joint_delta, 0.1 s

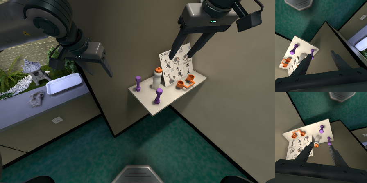R joints 121 44 -80 125 102 -95 75, 510 -174 1316, 42 6 -91, -15 99 0, 69. L joints 103 44 -72 134 -90 99 -100, 511 165 1228, 42 -6 -91, 16 99 0, 82. Torso joints 781. Base. Head 0 47. Camera 137 -3 1506, 68 0 -73, 0 -100 0

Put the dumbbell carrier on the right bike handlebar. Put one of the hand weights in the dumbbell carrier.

R500497499499499499502500 L499503501500499499497500 B507468492
